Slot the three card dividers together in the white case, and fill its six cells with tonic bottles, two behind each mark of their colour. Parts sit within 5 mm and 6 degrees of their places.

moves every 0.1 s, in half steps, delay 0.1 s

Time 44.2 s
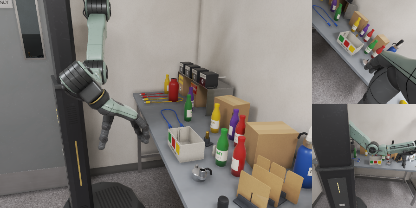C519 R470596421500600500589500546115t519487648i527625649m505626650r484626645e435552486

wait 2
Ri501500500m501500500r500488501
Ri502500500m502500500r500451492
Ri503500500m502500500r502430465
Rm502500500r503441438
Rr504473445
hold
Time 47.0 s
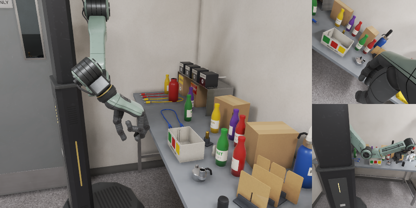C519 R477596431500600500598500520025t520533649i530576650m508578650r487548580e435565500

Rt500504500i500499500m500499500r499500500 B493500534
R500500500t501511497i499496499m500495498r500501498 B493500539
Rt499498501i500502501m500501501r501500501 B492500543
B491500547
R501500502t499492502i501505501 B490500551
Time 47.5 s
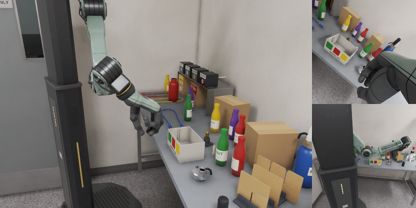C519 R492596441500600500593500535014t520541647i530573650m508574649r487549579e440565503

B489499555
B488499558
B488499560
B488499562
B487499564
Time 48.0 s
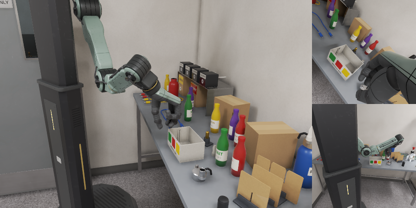C519 R509596457500600500585500553022t519536649i531576650m508576650r487548580e445565507

B487499566
B487499567
B487499568
B486499568
B486499568
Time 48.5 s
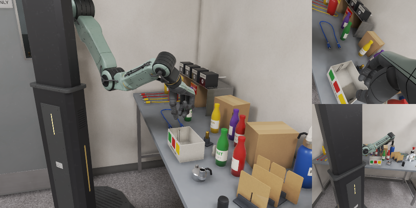C519 R526596485500600500566500575022t519536649i531576650m508576650r487548580e451565516

B487499567
B487499566
B487499565
B488499563
B489499560
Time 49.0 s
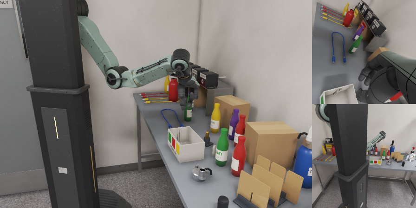C519 R534596511500600500547501588022t519536649i531576650m508576650r487548580e453565522

B489499558
B489499555
B490499551
B490499548
B491499544
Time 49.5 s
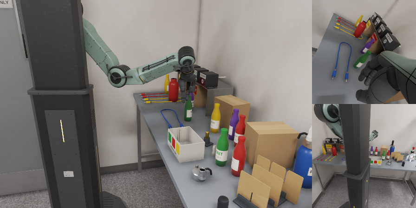C519 R535596537500600499526501597022t519536649i531576650m508576650r487548580e454565530

B492499539
B494499534
B495499530
B495499525
B496499520
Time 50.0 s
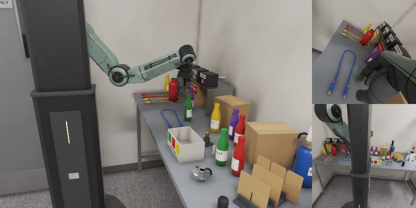C519 R533596555500600499510501599022t519536649i531576650m508576650r487548580e454565536

R501498497 B497500514
B498500509
hold
R500500500 B498500501
B493500501
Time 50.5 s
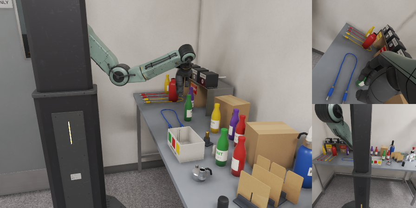C519 R532596559500600500507500600022t519536649i531576650m508576650r487548580e454565536

B486500500
B480500498
B475500497
B470500497
B465500497
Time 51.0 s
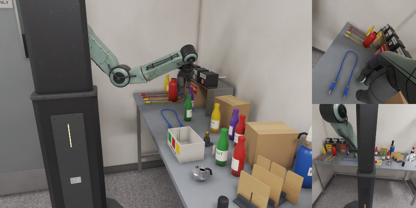C519 R534596550500600499506501600022t519536649i531576650m508576650r487548580e457565525

B460500497
B456500498
B452500498
B448500498
B444500498
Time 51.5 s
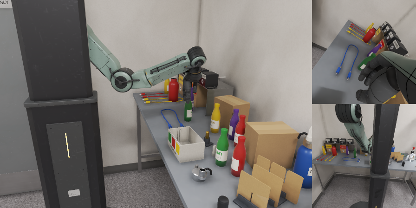C519 R540596526500600499507501600022t519536649i531576650m508576650r487548580e463565500

B442500498
B440500498
R499500498 B438500498
B437500499
B437500499
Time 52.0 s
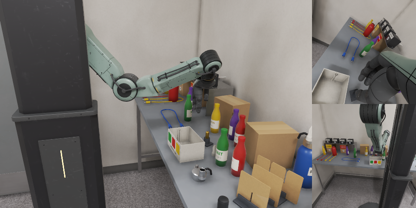C519 R548596496500600500507500600022t519536649i531576650m508576650r487548580e470565474

B436500499
B436501498
B438501498
B439500500
B441500502
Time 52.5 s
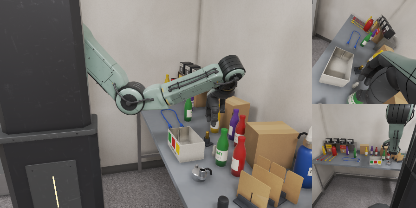C519 R557596457500600500507500600022t519536649i531576650m508576650r487548580e480565432

B444500500
B447500499
B450500499
B454500499
B458500500
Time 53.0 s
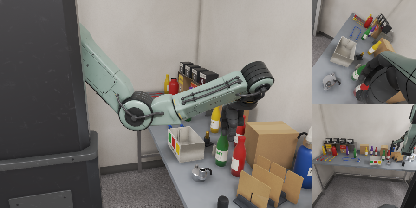C519 R564596428500600500507500600022t519536649i531576650m508576650r487548580e487565404

B462500500
R499500503 B468500500
B473500500
B478500500
B484500500
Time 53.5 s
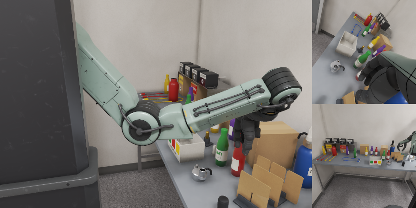C519 R568596411500600500507500600022t519536649i531576650m508576650r487548580e490565389

B490500500
hold
hold
hold
hold
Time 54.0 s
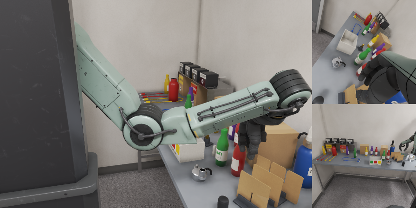C519 R569596406500600500508500600022t519536649i531576650m508576650r487548580e491565384

hold
hold
R517506508500508500500
R534514518500516500500
R543518522500524500500
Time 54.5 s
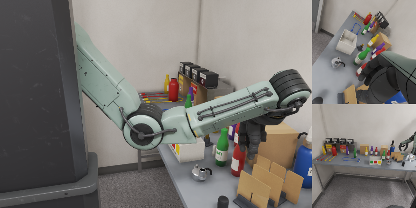C519 R572597407500600500512500599022t519536649i531576650m508576650r487548580e492564385

R548520521500532500500
R545518520501534497500
R542516520501534497500
R539516519501536497500
R540516517499536498500
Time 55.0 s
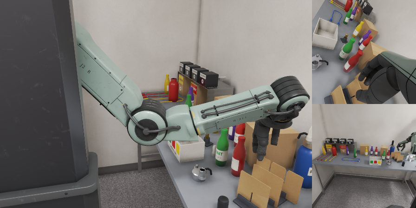C519 R584602413499600500541500591022t519536649i531576650m508576650r487548580e493564388

R540516517499534498500
R540516517501534497500
R541516518501536497500
R542516520501536497500
R545518520499534498500
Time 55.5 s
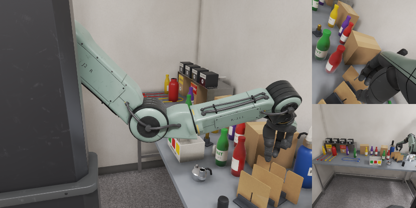C519 R594606418499600500566500575022t519536649i531576650m508576650r487548580e494563392

R546520522499532498500
R543518522501528497500
R538514518501520497500
R521508510
hold
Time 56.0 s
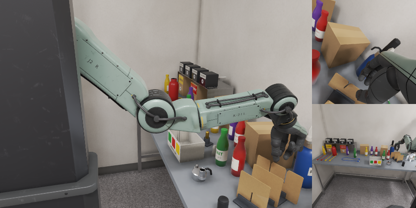C519 R607611424499600500584500554022t519536649i531576650m508576650r487548580e499558397

hold
R499500498500502500500
hold
R501512502t500504500i500496500m500496500
R501532502t500505500i500495500m500494500
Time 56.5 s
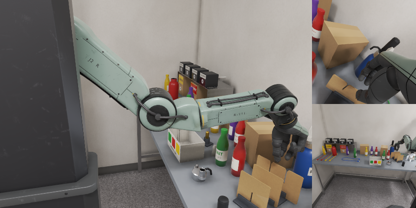C519 R607612424500600500585500553022t519536649i531576650m508576650r487548580e499559397

R500548500t500505500i500495500
R500554500t500504500i500494500m500494500
R500548500t500504500i500494500m500494500
R498536501t500504500i500494500m500494500
R498520501t500504500i500494499m500494499
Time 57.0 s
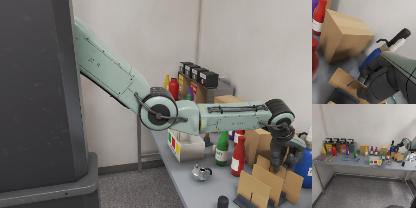C519 R607623424499600500584501554007t520542649i531568650m508568650r487548580e499558397

Rt500504500
Rt500502499i499499499m500499499
R499502498t501508497i499497499m500497498r500500498
Rt501513495i498494498m500494497r500500496
R500500500t501514495i498493498m499493497
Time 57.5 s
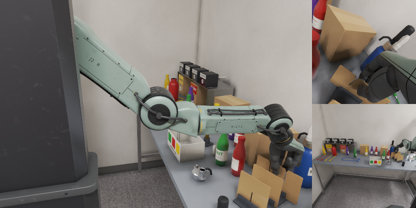C519 R607626424500600500584500554000t520545648i531564650m508564650r487548580e499558397

Rr500500496
Rr500500497
Rr500500497
Rr500500497
hold
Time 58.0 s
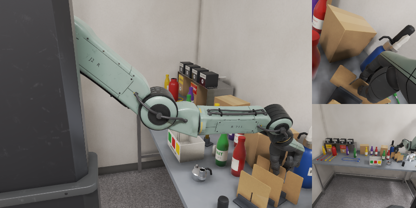C519 R607626424500600500584500554000t519546648i530563650m507563650r487548574e499558397

R500486500r500501497
R500462500
R498444504
R496440512r499501498
R494434528500502500500
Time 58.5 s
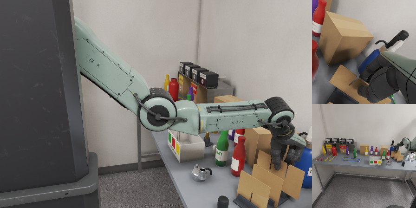C519 R607617425500600500585500553000t519546648i530563650m507563650r487549570e498559398

R489422548501504497500
R481418561501506497500i499493497r500502499
R472422567501506497500
R462428569502506496500
R454436572502508496500
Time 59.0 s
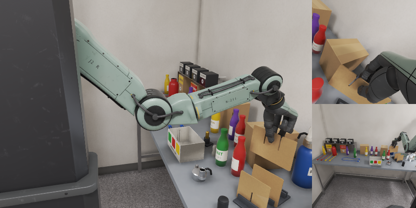C519 R603598438503600501587497550000t519546648i531563650m507563650r486552567e495561404

R445446573501508497500
R438454573502508499500
R431462573503508498500
R425470572502508499500
R419480569501508502500
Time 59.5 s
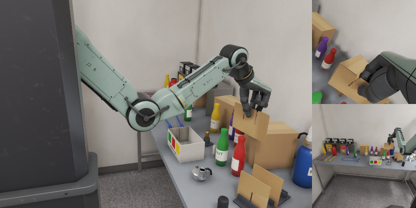C519 R585582460507600503590492542000t519546648i531563650m507563650r486552567e483569415

R416490566501508502500
R414500562501510502500
R413508561501510504500
R413518561499508506500
R415528559498506504500
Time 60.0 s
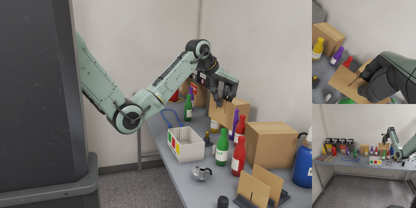C519 R564581476507600503594492534000t519546648i531563650m507563650r486552567e472574421

R417538556498506504500
R419548552499506503500
R426554547499506503500
R434558542499506503500
R452554529
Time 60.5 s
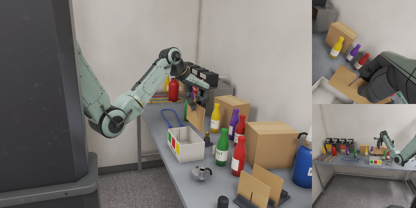C519 R539594492504600502596495527000t519546648i531563650m507563650r486552567e455580424

R475546517
R492530506
R500512500500500500500
hold
hold
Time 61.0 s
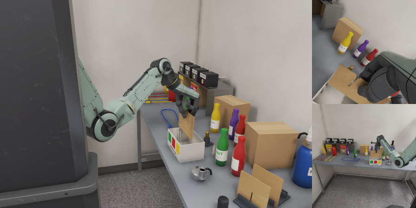C519 R534603495504600501596496526000t519546648i531563650m507563650r486552567e452582423

R498508501502500496500
R497516502502500492500
R497526502
R499530503
R502538499
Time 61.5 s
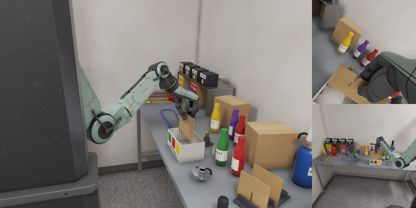C519 R534606496508600502596492526000t519546648i531563650m507563650r486552567e450583421

R502546499
R500554500
R500554500
R499548498
R499540498
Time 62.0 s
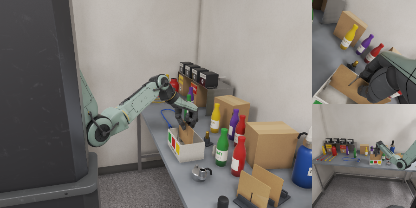C519 R534619496507600502596492526000t519546648i531563650m507563650r486552567e447584419

R500530500
R500518500
R498508501
hold
R500500500
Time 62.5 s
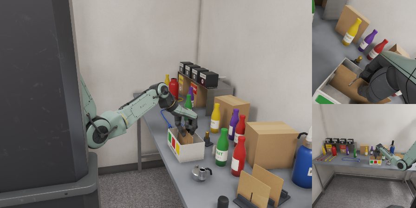C519 R534627496508600502596492526000t519546648i531563650m507563650r486552567e446585417

hold
Rt500510497i499495498m500495498
R500502500t500503499i500498499m500498499
R500504500t500499500i500501500m500501500
R500504500
Ri500501500m500501500
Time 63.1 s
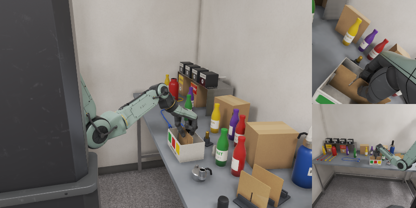C519 R534627496508600502596492526001t519545648i531564650m508564650r486552567e446585417

Rt500499500i500501500m500501500
Rt500497500i500503500m500503500
Rt500492500i500509500m500509500r500498503
Rt500491500i500511500m500511500r500497507
R500498500t500494500r500497508
R500480500r500499507
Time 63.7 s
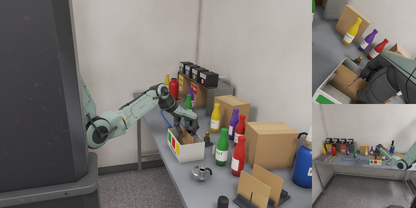C519 R534627496508600502596492526019t519536648i531574650m508575650r486549572e446585417

R500456500r500500505
R502444496
R506446487500498500500r500500502
R517446467m501500500
R530446444498496501500
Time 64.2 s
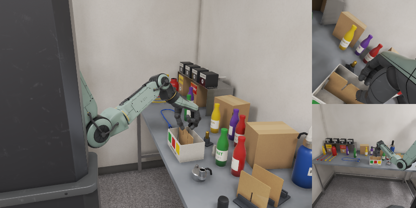C519 R535615494508600502596492527022t519535648i531577650m508577650r486549579e447584418

R542452426499494503500
R548462417499492503500
R550476413498492501500
R551490411498492501500
R551500411498492501500
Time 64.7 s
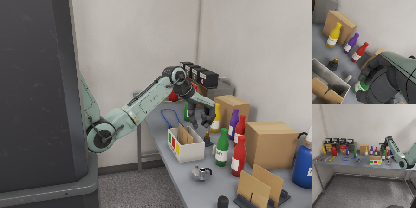C519 R547605472506600502594493533022t519535648i531577650m509577650r486549579e452584412

R551506411498492501500
R553508410499492503500
R554508411499490503500
R556508412498490501500
R558508413497492502500
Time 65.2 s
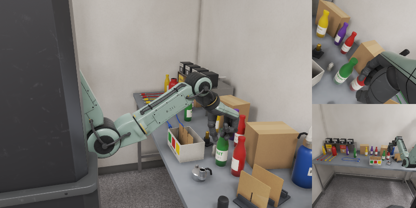C519 R564607444504600502590496543022t519535648i531577650m509577650r486549579e460583403

R564510419497492502500
R567514424498492501500
R571516426498492501500
R574516427498492501500
R573518429498494501500
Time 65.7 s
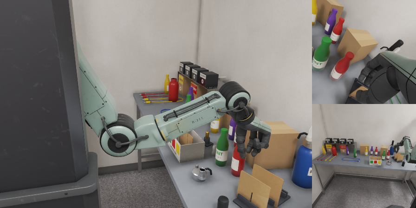C519 R581610425501600501587499550022t519535648i531577650m509577650r486549579e472578398

R573518432498494501500
R562514444
R547510459499498498500
R524506479
R506502494
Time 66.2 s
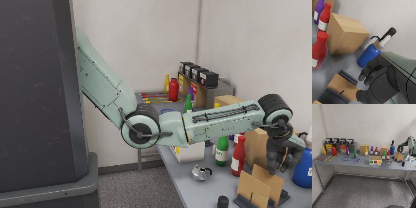C519 R597615409500600500584500554022t519535648i531577650m509577650r486549579e489567390

R498500501
R498500501500500500500
hold
Rm500499500
R501514502t500503501i500496501m500495500
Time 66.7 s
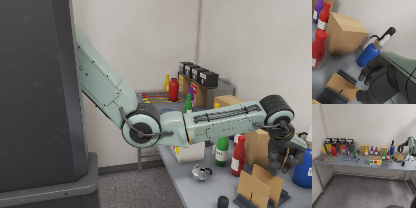C519 R597615409500600500584500554022t519535648i531577650m509577650r486549579e489567390

R501530502t500504501
R498540501t500504500i500495500m500494500
R497544499t500506500i500493500m500494500
R499536498t500506500i500493500m500494500
R499524498i500493500m500494500
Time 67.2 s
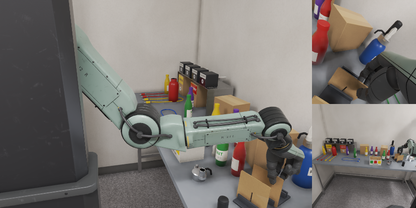C519 R597624409499600500584500554009t519541649i531570651m509568650r486549579e489568391

R500512500t500505500i500493499m500494500
Rt500505499
Rt500503499i499498499m499498499
Rt501509497i498496498m499497497r500500499
Rt502514495i498493497m499494496r500500496
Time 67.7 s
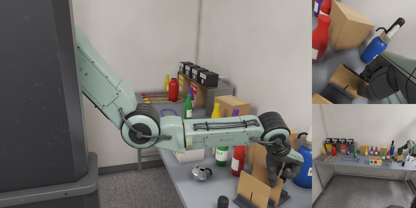C519 R597626409500600500584500554000t519545649i531563650m508563650r486549579e489568391

Rt502516494i498492497m499493496
Rt502515495r500500496
Rr500500497
Rr500500497
Rr500501497
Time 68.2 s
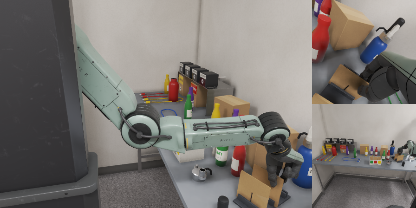C519 R597626409500600500584500554000t519546648i530563650m508563649r486549573e489568391

hold
R497480499r500501497
R498458501
R498450504500498500500r500501497
R492454510500496500500
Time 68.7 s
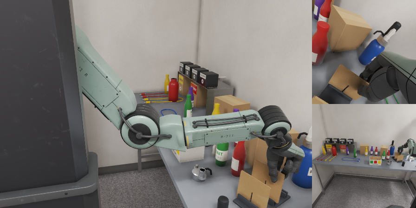C519 R597620409500600500584500554000t519546648i530563650m508563649r486550569e488568391

R480452528500490500500
R466446549501482502500
R456444561501476502500
R452444568501470502500
R451446571501466502500
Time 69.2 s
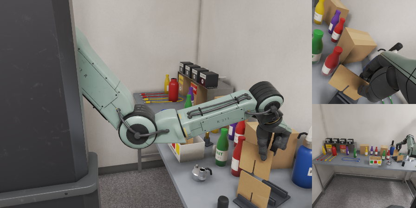C519 R588604423500600500573499569000t519546648i530563650m508563649r486551568e486570395

R451452571501466502500
R450460569503464501500
R450466569503464501500
R452472568502464503500
R451476571502464503500t501514495m500493497r500501499
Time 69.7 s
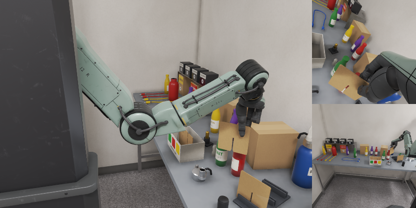C519 R575594440501600501549498587000t519546648i530563650m508563649r486551568e486570399

R453478570503464501500
R453478567503464501500
R453478570503464501500
R452478573503464501500
R450480577501464502500
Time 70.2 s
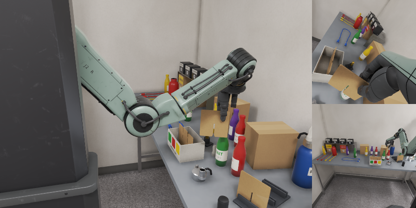C519 R561587462500600503513497599000t519546648i530563650m508563650r486552567e487567409

R450482579501464502500
R449492582503466501500
R449502585502468499500
R451522578502472499500
R459542568503478501500
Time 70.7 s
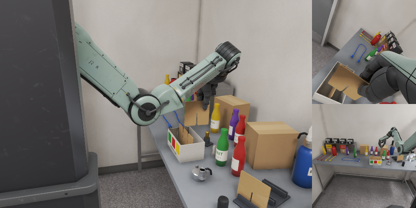C519 R548586483500600503483497599000t519546648i530563650m508563650r486552567e487565418

R474548544503486501500
R488544518503492501500
R497528502
hold
R500500500
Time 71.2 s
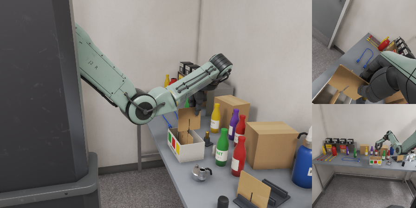C519 R543596491499600505474495596000t519546648i530563650m508563650r486552567e484566422

hold
hold
R499506503
R498514504501502502500
R498524501502502503500
